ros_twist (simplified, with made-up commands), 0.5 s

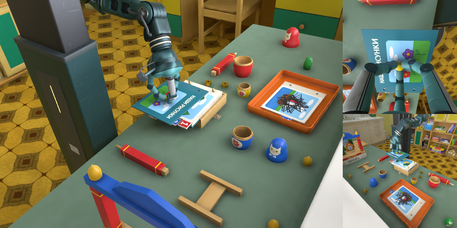R 32 -262 122, 0 0 -100, 51 86 0, 11, tips 0 -14 150, 11 6 150, -12 7 150. Base. Camera -541 -765 670, 59 51 -63, 61 -79 -7

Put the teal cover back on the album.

twist: {linear: {x: 0.038, y: -0.013, z: -0.038}, angular: {x: 0.00, y: 0.00, z: 0.06}}
gripper: {position: 0.009}
thumb: {thumb_x: 0.000, thumb_y: 0.000, thumb_z: 0.000}
index: {index_x: 0.000, index_y: 0.000, index_z: 0.000}
middle: {middle_x: 0.000, middle_y: 0.000, middle_z: 0.000}
cmd_vel: {linear: {x: 0.001, y: 0.000}, angular: {z: 0.000}}
